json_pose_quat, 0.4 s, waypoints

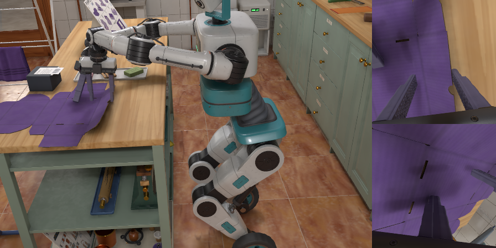R 657 -48 18, 30 61 -73, -13 79 60, 0. L 539 7 44, 7 -1 -100, -99 8 -7, 71. Base. Camera 253 1517 762, -3 -87 -50, -100 6 -4
{"right": {"position": [0.657, -0.048, 0.018], "rotation": [0.168, -0.013, 0.930, 0.326], "gripper": 0.000}, "left": {"position": [0.539, 0.007, 0.044], "rotation": [0.022, -0.676, 0.736, -0.026], "gripper": 0.071}, "base": [0.000, 0.000, 0.000]}

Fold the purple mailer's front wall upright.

{"right": {"position": [0.656, -0.048, -0.002], "rotation": [0.160, -0.013, 0.935, 0.316]}, "left": {"position": [0.555, 0.006, 0.063], "rotation": [0.022, -0.677, 0.735, -0.028], "gripper": 0.070}}
